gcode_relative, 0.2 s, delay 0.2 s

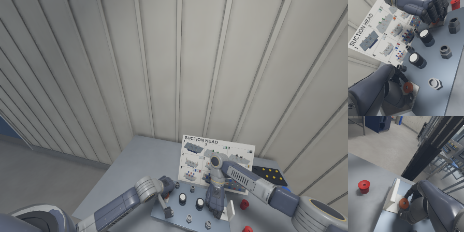R 391 -123 97, 0 -15 -99, -99 15 -2, 20, tips 15 22 125, 15 71 125, 6 43 74, -10 41 66, -21 39 59. L 391 134 97, 0 15 -99, -84 54 8, 19, tips 15 -23 124, 15 -71 125, 6 -43 74, -10 -40 66, -22 -39 60. Base. Camera 120 23 768, 82 21 -54, 25 -97 0

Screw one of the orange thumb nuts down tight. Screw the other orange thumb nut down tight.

T1 G91 G1 X-0.1 Y0.2 Z-0.3 A0.1 B-0.4 C-1.9 S14.3
T1 M100 (thumb) 1.3 -2.0 0.1
T1 M100 (index) 0.1 -1.6 0.1
T2 G91 G1 X0.0 Y0.0 Z0.0 A0.1 B0.5 C-1.9 S0.0
T2 M100 (thumb) 0.9 -3.0 -1.3
T2 M100 (index) 1.7 3.7 -1.2
T2 M100 (little) 0.4 0.0 -1.0
